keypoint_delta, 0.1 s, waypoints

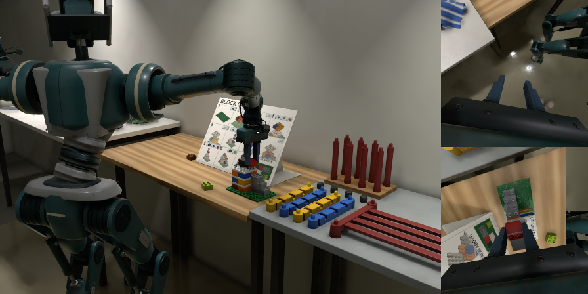R 107 471 1461, 0 100 0, -75 0 -66, 30. L -845 263 1778, 34 94 -1, -4 1 -100, 40. Base. Camera 584, 0 28 96, 100 1 0

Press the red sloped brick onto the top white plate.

R499503502477501479523501519 L501500499 B500500500
